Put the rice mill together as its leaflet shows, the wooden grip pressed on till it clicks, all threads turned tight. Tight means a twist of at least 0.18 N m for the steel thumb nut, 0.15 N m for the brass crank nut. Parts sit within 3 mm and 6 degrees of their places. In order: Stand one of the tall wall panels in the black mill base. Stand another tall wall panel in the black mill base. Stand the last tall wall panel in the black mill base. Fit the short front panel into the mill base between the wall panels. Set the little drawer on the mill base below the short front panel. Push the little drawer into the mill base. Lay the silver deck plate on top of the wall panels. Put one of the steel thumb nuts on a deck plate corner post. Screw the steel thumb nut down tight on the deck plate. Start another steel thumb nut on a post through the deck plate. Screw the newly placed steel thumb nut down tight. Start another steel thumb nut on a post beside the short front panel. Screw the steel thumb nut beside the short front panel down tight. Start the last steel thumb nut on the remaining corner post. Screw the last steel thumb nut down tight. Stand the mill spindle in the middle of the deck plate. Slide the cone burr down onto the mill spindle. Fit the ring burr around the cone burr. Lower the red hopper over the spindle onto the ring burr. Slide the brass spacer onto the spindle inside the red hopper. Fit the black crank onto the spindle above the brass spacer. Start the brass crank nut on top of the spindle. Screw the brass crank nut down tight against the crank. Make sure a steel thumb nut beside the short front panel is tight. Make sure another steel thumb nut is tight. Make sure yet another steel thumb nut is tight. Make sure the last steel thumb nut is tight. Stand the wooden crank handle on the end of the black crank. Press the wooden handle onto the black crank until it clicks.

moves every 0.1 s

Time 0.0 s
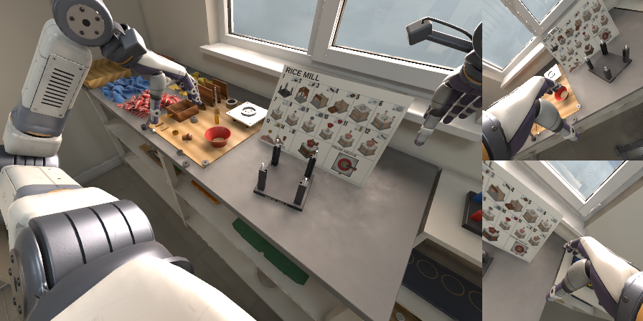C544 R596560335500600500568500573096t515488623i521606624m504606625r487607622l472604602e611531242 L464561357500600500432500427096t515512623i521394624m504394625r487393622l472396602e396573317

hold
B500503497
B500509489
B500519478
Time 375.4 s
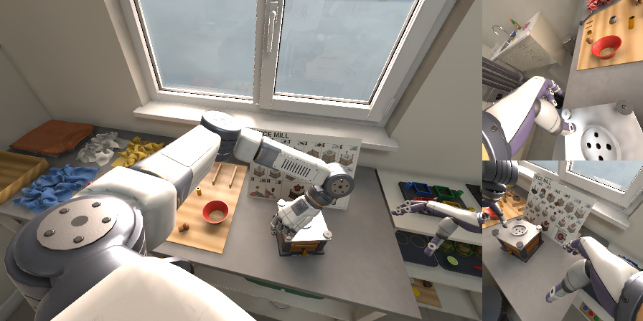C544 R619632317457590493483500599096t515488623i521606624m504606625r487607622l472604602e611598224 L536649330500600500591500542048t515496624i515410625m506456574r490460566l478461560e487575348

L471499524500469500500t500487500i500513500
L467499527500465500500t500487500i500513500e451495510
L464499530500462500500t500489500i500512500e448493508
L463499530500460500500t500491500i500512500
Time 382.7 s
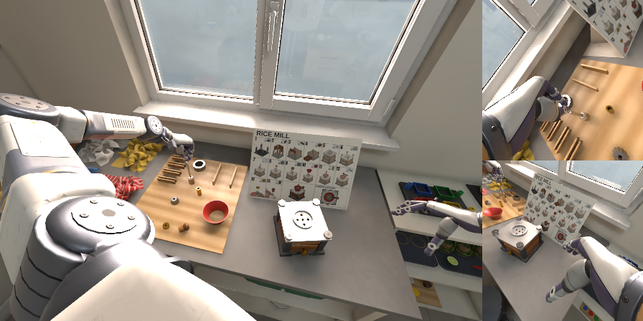C544 R619632317457590493483500599096t515488623i521606624m504606625r487607622l472604602e612598224 L447645406501600500431500427000t514457624i517447625m506456572r490460564l479461558e401554328

L510479494t502490496i502511496m500500497r500500497l501500497
L503495498t502488495i502512495m500500497r500500497l501499497
Lt503488495m500500497r500500497
Lm500500497r500500497l500500498
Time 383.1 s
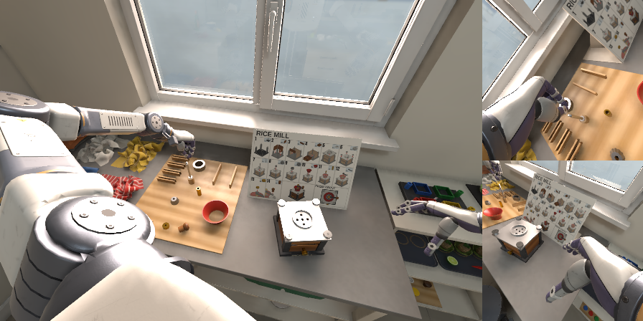C544 R619632317457590493483500599096t515488623i521606624m504606625r487607622l472604602e612598224 L448642405500600500431500427000t514457623i517448625m506456569r490460561l479460555e400551326

Lm500500497r500500497l500500498
Lm500500497l500500498
Lt502494498i501506498m500500497r500499497l500499498
Lt502499500i501501500m500500497r500499498
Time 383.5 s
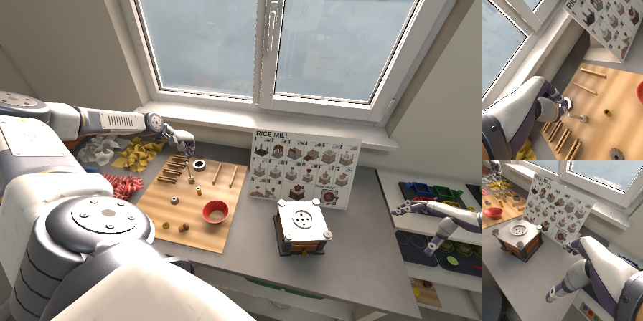C544 R619632317457590493483500599096t515488623i521606624m504606625r487607622l472604602e612598224 L448642405500600499431500427000t514457623i517448625m506456565r491460558l479460552e400551326

Lt502499499m500499500r499498500l500499500
Lm500500502r499499502l500500501
Lt501498499m500500503l500500502
Lr500500502
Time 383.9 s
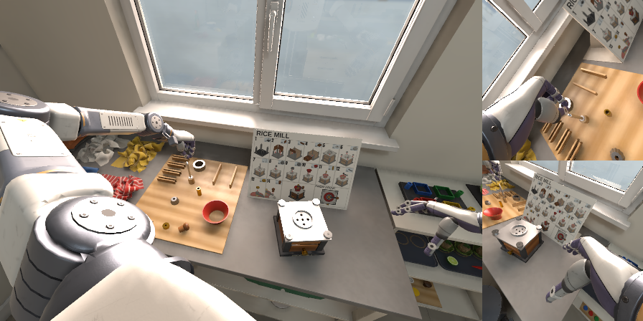C544 R619632317457590493483500599096t515488623i521606624m504606625r487607622l472604602e612598224 L448642405500600499431500427000t514459623i517447625m506456566r490459559l478459553e400551326

Lm500500502
Lr500500501l501500501
Li500502499
hold
Li500501499
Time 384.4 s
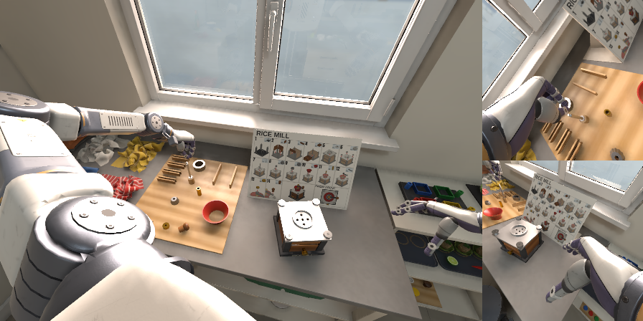C544 R619632317457590493483500599096t515488623i521606624m504606625r487607622l472604602e612598224 L448642405500600499431500427000t514459623i517447625m506456568r490459560l479459554e400551326

L498501501t501502500i499497500m500501502r500500502l500500501
L497503501t500510501i498490501m500501505r500502503l501502503
L496505502t500515501i498487501m500500502r500502504
L495506503i498489501m500500502r500501503l500501504
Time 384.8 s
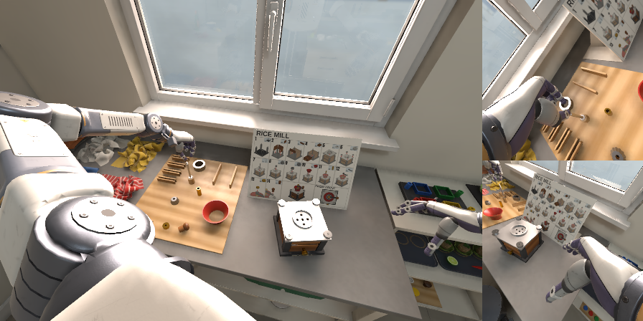C544 R619632317457590493483500599096t515488623i521606624m504606625r487607622l472604602e612598224 L447643405500600499431500427008t515470624i515436626m506456571r490460564l479461557e400552326

L494506504i499494500m500500502r500500502l500500502
L493506503m500500502
L494506503m500500502r500500501l500500501
L495506502
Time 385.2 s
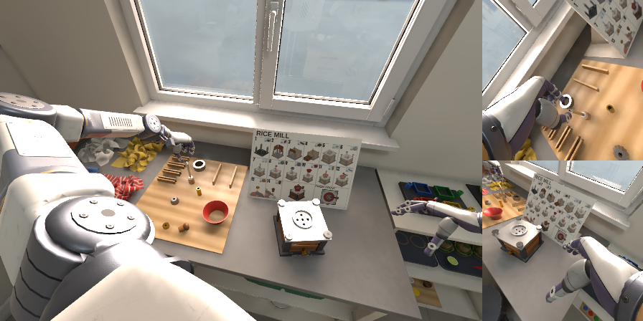C544 R619632317457590493483500599096t515488623i521606624m504606625r487607622l472604602e612598224 L444646406500600499431500427014t515474624i515433626m507456574r490460566l479461559e401553327

L497504502
L498505501
L498511501
L499519500
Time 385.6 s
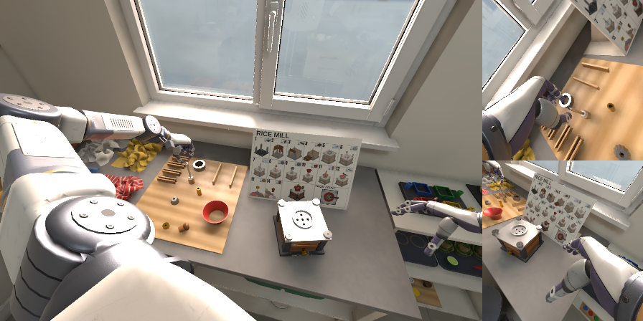C544 R619632317457590493483500599096t515488623i521606624m504606625r487607622l472604602e612598224 L443649407500600499431500427014t515474624i515432626m507457574r490460566l478461560e401554328

L499524500
L500524500
L500519501
L501513500
